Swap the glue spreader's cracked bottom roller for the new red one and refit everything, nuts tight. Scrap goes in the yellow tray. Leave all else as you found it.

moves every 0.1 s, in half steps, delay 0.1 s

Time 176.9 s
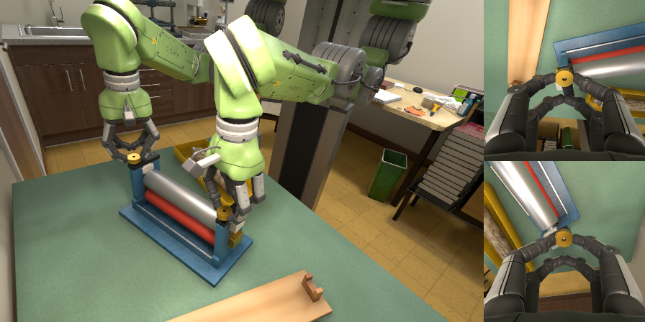C533 R448574371497600506407500464021t519481646i518518646m482505641r482495641e486536431 L505574333505600504440500580021t519518646i518481646m482494642r482506642e553521387

L504498504t499483493i501524490m500508496
hold
R504496504500498500500t500518492i500473488m500485492r500515492 Lt499487495i501519493m500506497r500494497
R504496504500494500500t500506498i500490497m500495498r500505498 L504496504500496500500t500496499i500507498m500502499r500498499
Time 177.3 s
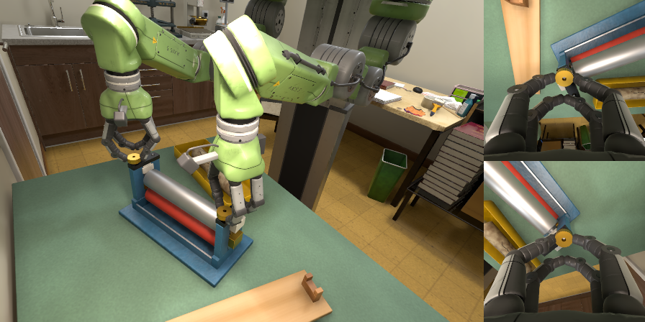C533 R449574371498600507403500476021t519481646i518518646m482505641r482495641e486536431 L505574333506600504450500586022t519518646i518481647m482494642r482506642e553523387

R502496504500484500500t500499500i500501500m500501500r500499500 L502496506500484500500t501501500i500500499m500499500r500501500
R498496502500448500500t500499500i500501500m500501500 L498498510498448500500t501501500i500499500m500499500r500501500
R494496498500410500500t500499500i500501500m500501500r500499500 L494498512498410500500t500502500i500499500m500498500r500502500
R492498496500390500500t500498500i500501500m500502500r500498500 L492498512500392500500t500502500i500498500m500498500r500502500
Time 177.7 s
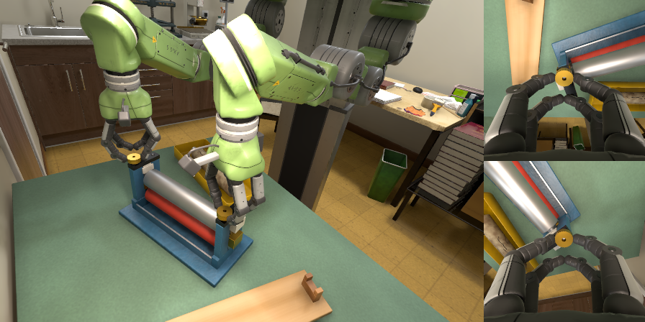C533 R448574370497600507408500460025t519479646i518520647m482507642r482493642e486535431 L505574333506600504436500577025t519520647i518479647m482493642r482507642e553524387

R492498492500386500500t500495500i500503499m500507501r500493501 L490498510500388500500t500505499i500495499m500492501r500508501
R494498490500388500500i500504499m500512503r500488503e498496498 L488500506500386500500t500506500i500496500m500488503r500512503e496516494
R498498490498388500500t500498501m500513504r500487504 L486500504500386500500t499503500i500498500m500487504r500512504
R502498490500388500500i500502500m500510503r500490503 L486498500500388500500t499500500m500490503r500509503
